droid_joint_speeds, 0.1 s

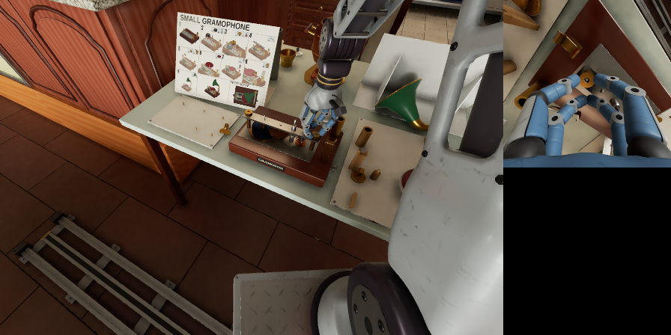R joints 3 26 116 0 38 -108, 788 -23 110, -1 0 -100, -26 97 1, 18, tips 19 -17 146, 18 17 146, -18 5 146, -18 -6 146. Torso joints 339. Base. Head -3 53. Camera 310 187 554, 61 -3 -79, -4 -100 0

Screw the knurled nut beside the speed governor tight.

[0.02, 0.00, 0.00, 0.01, -0.01, 0.24, 0.98, 0.000, 0.000, 0.000, 0.000, 0.000, 0.000, 0.000, 0.000, 0.000, 0.000, 0.000, 0.000, 0.000, 0.000, 0.000, 0.00, 0.00, 0.00]
